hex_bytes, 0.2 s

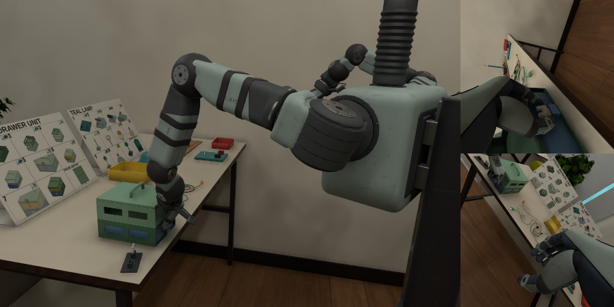R 258 228 1214, -1 100 0, -100 -1 8, 33, tips 13 17 104, 17 62 106, 3 62 105, -11 62 102. L -161 483 940, -38 91 17, -28 6 -96, 14, tips 15 -20 105, 13 -57 105, 5 -37 54, -9 -35 49. Base. Camera 1323, 1 27 96, 100 -4 0

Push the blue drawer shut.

80080080080080080098A800800800800800800800800800800800800800800800800800800BB37E981E8017F47D77FF80081083E80080882F800800800
